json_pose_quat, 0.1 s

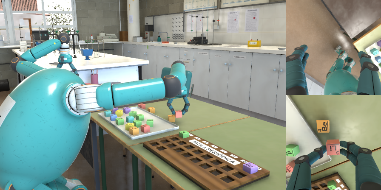R 621 -139 829, 1 0 -100, 88 -47 0, 31, tips 0 -24 145, 12 23 146, -12 23 146. L 221 462 979, -1 1 -100, 69 -72 -1, 126, tips 0 75 145, 12 -74 147, -12 -74 147. Base. Camera -267 -1229 1251, 51 83 -23, 85 -53 -2
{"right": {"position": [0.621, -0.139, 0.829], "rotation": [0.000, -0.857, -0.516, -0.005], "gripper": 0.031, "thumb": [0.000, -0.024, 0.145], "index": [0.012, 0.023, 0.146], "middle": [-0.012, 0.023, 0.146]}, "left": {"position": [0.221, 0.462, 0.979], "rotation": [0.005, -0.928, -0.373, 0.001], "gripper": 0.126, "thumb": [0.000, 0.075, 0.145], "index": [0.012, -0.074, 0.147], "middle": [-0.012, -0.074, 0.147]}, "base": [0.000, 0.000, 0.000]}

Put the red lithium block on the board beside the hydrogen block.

{"right": {"position": [0.612, -0.148, 0.848], "rotation": [-0.002, -0.834, -0.551, -0.004], "gripper": 0.016, "thumb": [0.000, -0.020, 0.144], "index": [0.012, 0.020, 0.146], "middle": [-0.012, 0.020, 0.146]}, "left": {"position": [0.221, 0.462, 0.978]}}
